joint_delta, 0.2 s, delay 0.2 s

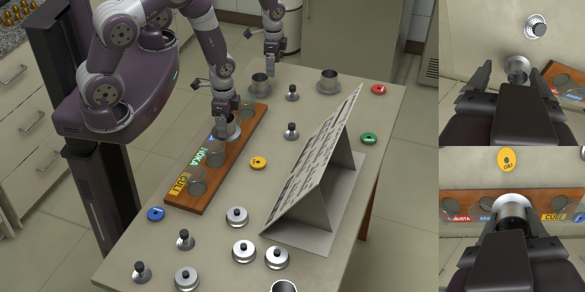R joints -38 26 28 110 -1 16 39, 315 10 138, 0 -1 -100, 0 -100 1, 59. L joints 35 37 32 88 0 23 -35, 382 409 97, -1 -1 -100, 0 -100 1, 84. Torso joints 835. Base. Camera 674 -1117 1137, -24 70 -67, 96 26 -7

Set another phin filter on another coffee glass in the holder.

R499501499498499502502489 L501502499498500501499500 B503435555
